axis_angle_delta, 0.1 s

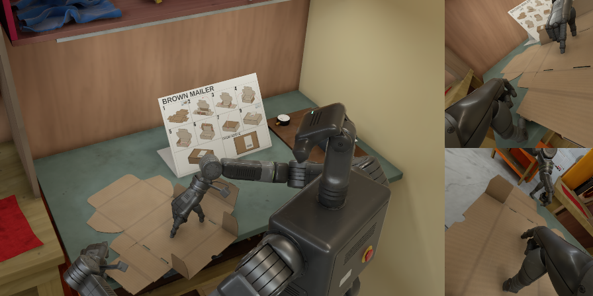R 477 -4 863, 1 -1 -100, 17 98 -1, 71, tips 15 -11 122, 15 106 123, 6 43 74, -9 40 66, -21 39 59. L 534 281 863, 12 -26 -96, -71 65 -27, 31, tips 13 -15 108, 16 -78 108, 6 -44 74, -10 -40 67, -22 -39 60. Base. Camera -401 859 2097, 52 -61 -59, -75 -67 3

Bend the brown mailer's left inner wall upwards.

right position: -0.2 -0.4 -1.4; rotation: -0.94 0.34 -0.06 2.3; gripper: 5.6; thumb: 0.1 0.4 0.1; index: 0.2 -1.4 0.4; middle: 0.0 0.0 0.0; ring: 0.0 0.0 0.0; little: 0.0 0.0 0.0
left position: 0.2 -0.7 2.2; rotation: -0.95 -0.23 0.20 10.4; gripper: 3.0; thumb: 0.4 -0.2 -0.1; index: 0.0 0.0 0.0; middle: 0.0 0.0 -0.1; ring: 0.0 -0.1 0.0; little: 0.0 0.0 0.0
base: 0.0 0.0 0.0
